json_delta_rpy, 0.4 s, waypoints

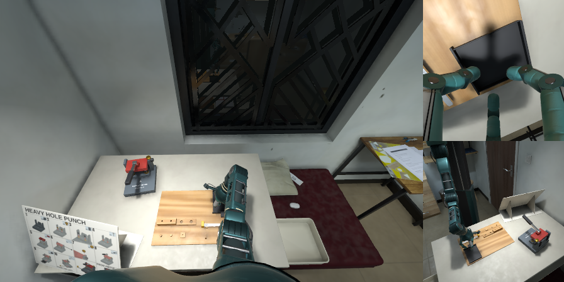R 461 216 84, 17 9 -98, 95 -28 14, 44, tips 0 -30 152, 26 15 152, -26 15 153. Base. Head 34 46. Camera 97 46 922, 58 39 -71, 56 -83 0

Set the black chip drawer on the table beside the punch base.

{"arm": {"position": {"x": -37.4, "y": -21.3, "z": -17.5}, "rotation": {"roll": -5.0, "pitch": 9.9, "yaw": -8.8}, "thumb": {"thumb_x": 0.0, "thumb_y": -0.2, "thumb_z": 0.1}, "index": {"index_x": 0.7, "index_y": 0.5, "index_z": 0.0}, "middle": {"middle_x": -0.1, "middle_y": -0.4, "middle_z": 0.1}}}
